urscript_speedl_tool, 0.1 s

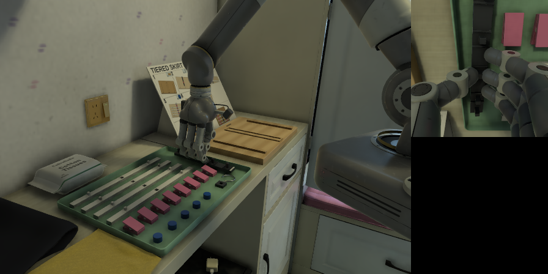R -9 378 891, 0 100 0, -56 0 -83, 4, tips 0 -14 173, 30 15 178, 0 13 175, -30 15 178. Base. Camera 418, 1 34 94, 100 -2 0

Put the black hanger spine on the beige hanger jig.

speedl(in_tool([0.004, -0.115, -0.093, -0.12, -0.02, 0.00]), a=5)
rq_move(255)
set_thumb([0.000, 0.000, 0.000])
set_index([0.000, 0.000, 0.000])
set_middle([0.000, 0.000, 0.000])
set_ring([0.000, 0.013, -0.002])
set_base([0.000, 0.000, 0.00])
